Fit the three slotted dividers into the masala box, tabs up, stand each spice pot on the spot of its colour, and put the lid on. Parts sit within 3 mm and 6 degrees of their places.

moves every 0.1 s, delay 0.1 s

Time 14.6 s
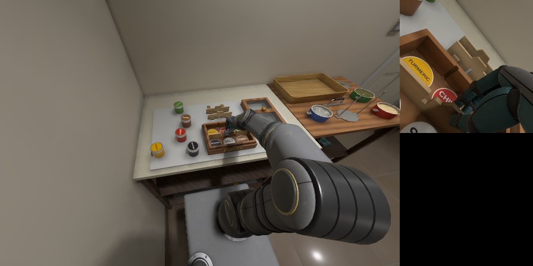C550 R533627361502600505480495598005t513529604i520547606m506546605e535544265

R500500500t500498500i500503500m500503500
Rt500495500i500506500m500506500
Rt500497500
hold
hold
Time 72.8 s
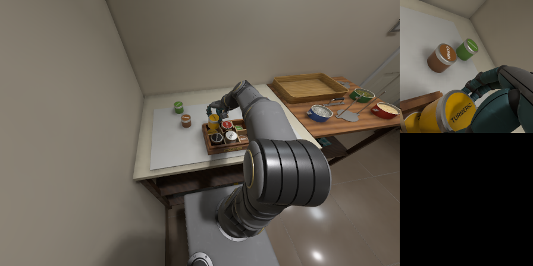C550 R514611367500600500436500577050t513508604i520571605m505571605e526544273

hold
R499500500
hold
hold
hold
hold
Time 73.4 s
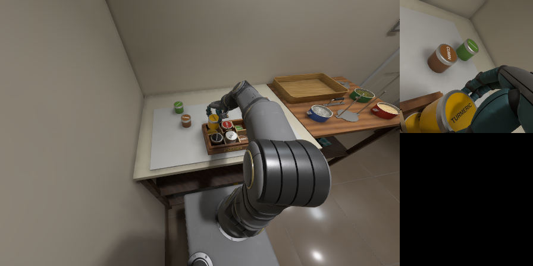C550 R514611366500600500436500577050t512508604i520571605m505571605e526544273

R501506500
R501512500
R501521500
R501527500
R501530500
R501530500
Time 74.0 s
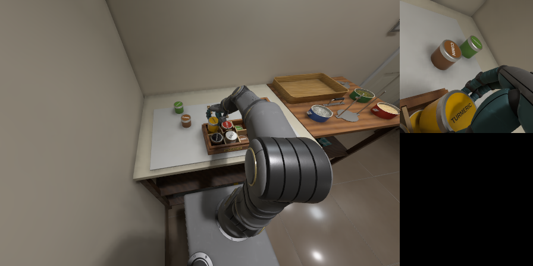C550 R514619366500600500436500577050t512508604i520571605m505571605e528544275

R501524500
R500517501t500513499i500493500m500493499
Rt500504500i500498500m500498500
Rt500499500i500501500m500501500
R501501500t500499500i500501500m500501500
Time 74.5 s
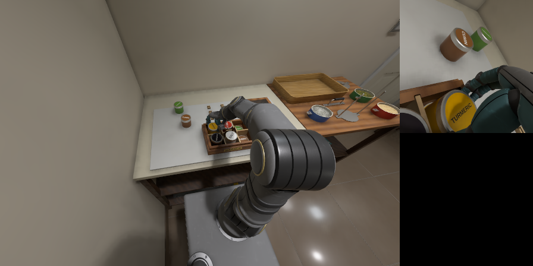C550 R514626366500600500436500577053t512506604i520572605m505572605e530544278

Rt500499500i500502500m500502500
Rt500498500i500503500m500502500
Rt500495500i500505500m500505500
hold
Rt501497500m500503500
hold
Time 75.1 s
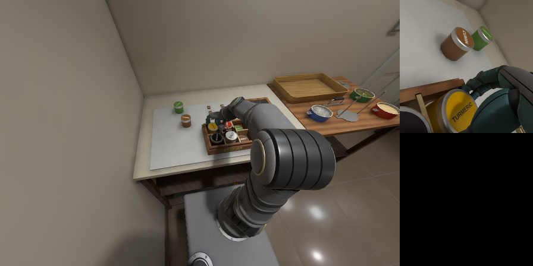C550 R514626366500600500436500577063t512501604i520577605m505577605e530544278

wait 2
R500492501
R498484501t500498500i500502500m500502500
R491479505500502500500
R480481510500504500500
R465487519500507500500
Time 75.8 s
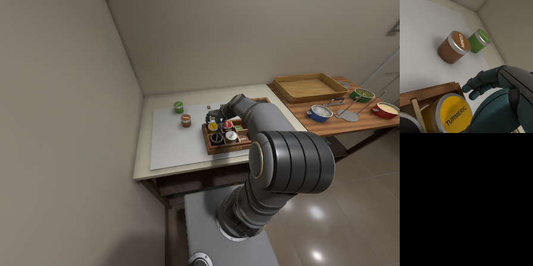C550 R513622367500600500436500577066t513500604i521579605m505579605e529544277

R453493526500510500500
R443498530500511500500
R439501532500512500500
R439504531501512501500
R443507530501512501500
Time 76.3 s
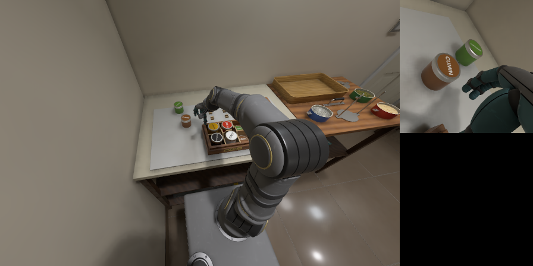C550 R493620377501600499448501585067t513499604i520579605m505579605e533547289

R455509524501510501500
R468510517501507500500
R483507509
R493504504
hold
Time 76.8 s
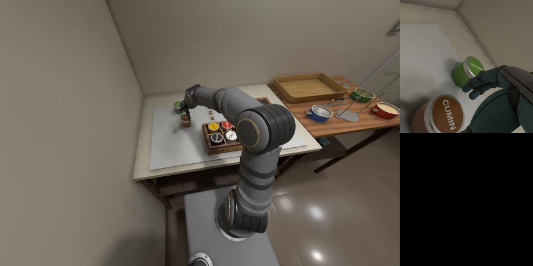C551 R477623385501600500457500590067t513499604i520579605m505579605e529550299

hold
hold
R501506500
R501512499t500501500i499499500
R501517499t500505500i499497500m500498500
R501517499t500503500i500497500
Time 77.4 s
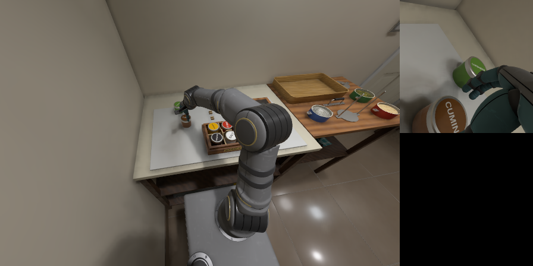C550 R477625385500600500457500590066t513500604i520579605m505579605e528551299

R501512500t500505500i500494500m500495500
Rt500505500i500494500m500495500
Rt500505500i500494500m500495500
Rt500505500i500494500m500495500
Rt499500500i500499500m500495500
